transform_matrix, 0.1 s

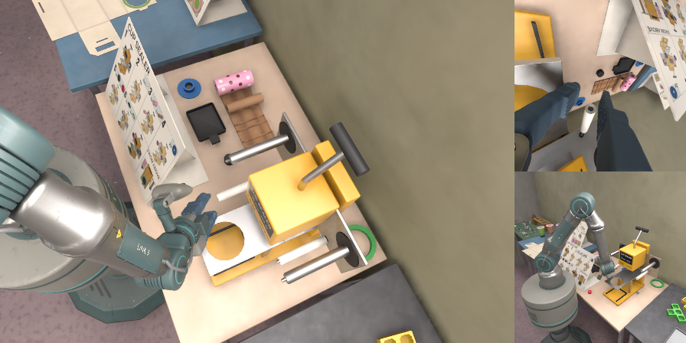R 352 -213 943, 60 45 -66, 15 75 65, 34. Base. Camera 265 -456 1763, 27 26 -93, 80 -59 7
matrix: -0.783 0.150 0.603 0.352 0.489 0.748 0.448 -0.213 -0.384 0.646 -0.659 0.943; gripper: 0.034
base: 0.000 0.000 0.000

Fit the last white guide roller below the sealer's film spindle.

matrix: -0.783 0.151 0.603 0.355 0.489 0.748 0.448 -0.215 -0.383 0.646 -0.660 0.942
